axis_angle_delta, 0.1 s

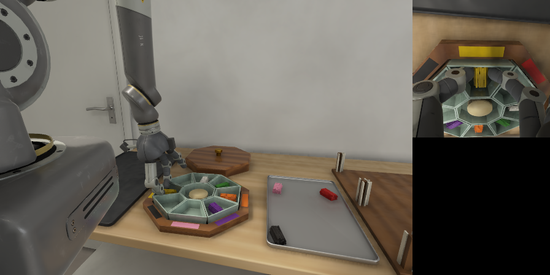R 478 -96 863, 4 -13 -99, 97 -23 6, 21, tips 0 -23 176, 30 122 159, 0 21 178, -30 122 159. Base. Camera -155 -222 1193, 96 -1 -27, -2 -100 -2

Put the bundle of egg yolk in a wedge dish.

position: -0.1 -0.3 0.5; rotation: 0.90 0.06 0.44 1.7; gripper: 1.6; thumb: 0.0 0.2 0.0; index: 0.0 0.1 -0.1; middle: 0.0 -0.3 0.0; ring: 0.0 0.1 -0.1
base: 0.0 0.0 0.0
